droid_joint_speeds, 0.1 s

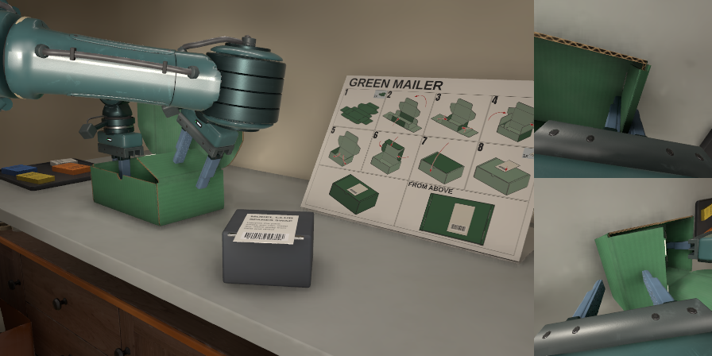R joints 79 44 -81 97 101 -69 50, 481 -104 957, 0 50 -87, 3 87 50, 66. L joints 89 33 -103 92 89 -76 58, 485 135 884, 0 -1 -100, 4 100 -1, 9. Torso joints 396. Base. Camera -121 -818 1159, 73 64 -23, 66 -75 0

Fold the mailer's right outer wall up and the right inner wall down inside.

[0.14, -0.34, -0.23, -0.07, -0.36, -0.20, 0.29, 0.50, 0.00, 0.00, 0.00, -0.01, 0.00, 0.00, 0.00, 0.96, 0.000, 0.000, 0.000, 0.00]
